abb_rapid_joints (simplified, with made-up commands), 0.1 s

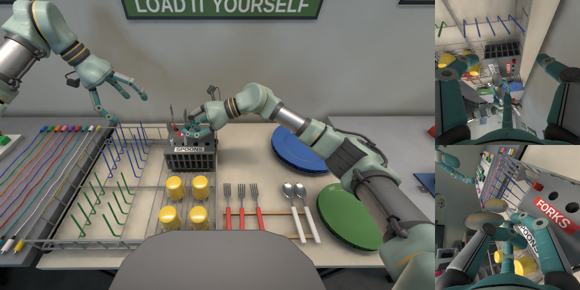R joints 68 20 -65 82 -88 61 -62, 558 105 943, 0 90 -43, -2 -43 -90, 17, tips 0 24 106, 10 9 146, -8 7 145. L joints 87 44 -61 70 -123 122 13, 594 279 1009, 8 -42 -90, 90 42 -11, 109, tips 0 63 146, 54 -31 147, -54 -31 146. Torso joints 292. Base. Head 0 46. Camera 108 1 1328, 69 0 -72, 0 -100 0
T_ROB_R: MoveAbsJ [68.0,19.8,-64.7,81.6,-87.9,60.8,-61.7], v10, fine, tool0;
T_ROB_R: g_MoveTo 16.7;
T_ROB_R: Set_thumb [0.0,24.2,105.7];
T_ROB_R: Set_index [10.4,8.8,146.1];
T_ROB_R: Set_middle [-8.4,7.4,145.4];
T_ROB_L: MoveAbsJ [87.2,43.8,-61.2,70.1,-123.0,122.1,13.2], v10, fine, tool0;
T_ROB_L: g_MoveTo 108.9;
T_ROB_L: Set_thumb [0.0,62.8,146.5];
T_ROB_L: Set_index [53.8,-31.1,146.8];
T_ROB_L: Set_middle [-54.1,-31.3,146.5];
Set_torso [292.3];
Set_base [0.0,0.0,0.0];
Set_head [0.0,45.7];

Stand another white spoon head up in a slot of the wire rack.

T_ROB_R: MoveAbsJ [67.7,19.7,-64.8,81.4,-87.9,60.6,-62.0], v30, fine, tool0;
T_ROB_R: g_MoveTo 1.7;
T_ROB_R: Set_thumb [0.0,24.1,105.7];
T_ROB_R: Set_index [6.6,9.5,144.9];
T_ROB_R: Set_middle [-4.6,5.6,143.7];
T_ROB_L: g_MoveTo 109.5;
T_ROB_L: Set_thumb [0.0,62.7,146.4];
T_ROB_L: Set_index [53.4,-30.7,146.8];
T_ROB_L: Set_middle [-54.4,-31.7,146.5];
Set_base [0.0,0.1,0.0];
